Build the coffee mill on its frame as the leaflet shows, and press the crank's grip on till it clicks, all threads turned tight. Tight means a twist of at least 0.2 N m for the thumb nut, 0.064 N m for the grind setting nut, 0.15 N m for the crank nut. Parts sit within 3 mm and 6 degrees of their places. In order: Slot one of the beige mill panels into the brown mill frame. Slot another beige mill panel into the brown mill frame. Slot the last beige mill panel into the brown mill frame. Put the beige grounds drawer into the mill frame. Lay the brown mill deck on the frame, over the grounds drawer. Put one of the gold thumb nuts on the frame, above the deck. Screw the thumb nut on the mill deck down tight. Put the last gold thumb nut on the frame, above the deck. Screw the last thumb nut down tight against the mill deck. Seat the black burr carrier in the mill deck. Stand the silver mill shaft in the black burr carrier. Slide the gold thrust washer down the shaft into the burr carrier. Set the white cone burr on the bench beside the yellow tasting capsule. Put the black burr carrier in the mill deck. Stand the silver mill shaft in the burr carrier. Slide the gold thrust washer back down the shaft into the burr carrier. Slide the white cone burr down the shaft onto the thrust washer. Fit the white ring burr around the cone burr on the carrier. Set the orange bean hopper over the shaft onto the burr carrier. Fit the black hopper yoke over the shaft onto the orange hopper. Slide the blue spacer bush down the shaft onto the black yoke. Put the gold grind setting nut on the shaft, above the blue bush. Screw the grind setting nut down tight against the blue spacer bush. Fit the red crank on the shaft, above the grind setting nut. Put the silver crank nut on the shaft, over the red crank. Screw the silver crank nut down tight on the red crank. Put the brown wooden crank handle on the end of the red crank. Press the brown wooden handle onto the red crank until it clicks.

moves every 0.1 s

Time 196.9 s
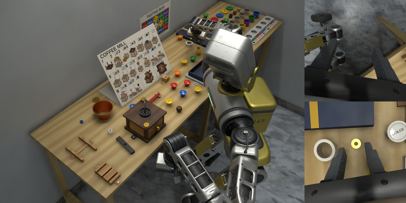C545 R574775661523589539586500449034e602710583 L512744393500600500402500518063e553709336

R503515504
R504519507
R504518508
R503515506
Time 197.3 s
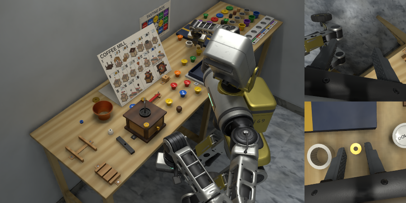C545 R576783664523589539586500449034e600713584 L512744393500600500402500518063e553709336

R503510504
R501505503
hold
R500500500
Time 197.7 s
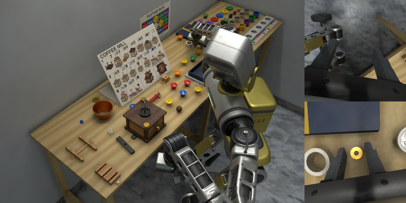C545 R576786665523589539586500449034e598714585 L512744393500600500402500518063e553709336

R501500499500500500484
hold
R500500500
hold
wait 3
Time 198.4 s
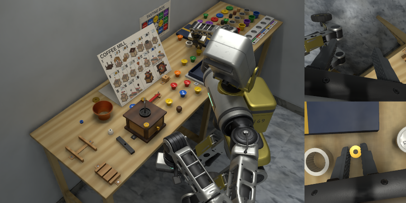C545 R577786665523589539586500449020e598714584 L512744393500600500402500518063e553709336

R499491499
R497481498e505495498
R491476492e506494498
R483476485
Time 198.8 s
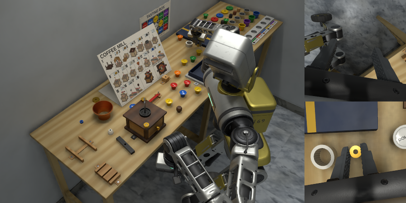C545 R574779664523589539586500449020e600712584 L512744393500600500402500518063e552709336

R474478476500498500500
R466481467500496500500
R462485461500494500500e504493498
R461488457499493500500e503496498
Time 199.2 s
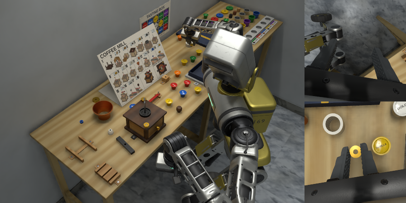C545 R561770650521589541589500454020e603708582 L512744393500600500402500518063e552709336

R461491455499492500500e500498500
R462492454500491500500
R463493453500489500500
R464493452499489500500
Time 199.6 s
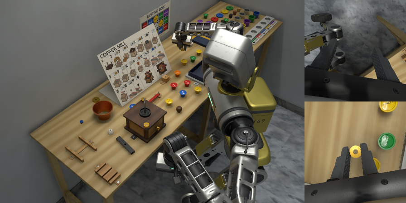C545 R544766631515589544594500467020e602706582 L512744393500600500402500518063e552709336

R465492451499489500500e489501506
R466492451499488500500e487503507
R467492450499487500500e483503509
R468491449499487500500e478502509
